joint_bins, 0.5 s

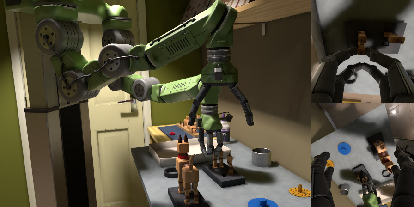R joints 4 23 80 10 119 149 -73, 597 -232 271, 0 0 -100, -99 -14 0, 126, tips 18 -74 147, 18 74 147, -18 74 147, -18 -74 147. L joints -21 -1 65 38 133 129 -79, 520 30 86, -1 2 -100, 59 -81 -2, 9, tips 18 10 146, 18 -15 146, -18 -5 145, -18 5 145. Torso joints 668. Base. Camera 710 -972 436, -36 92 -16, 93 36 -5

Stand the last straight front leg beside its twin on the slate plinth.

128 128 128 128 128 128 128 255 128 128 128 128 128 128 128 128 128 128 128 128 128 127 129 128 128 129 128 22 128 139 133 128 110 135 128 113 136 128 143 136 128 128 128 128
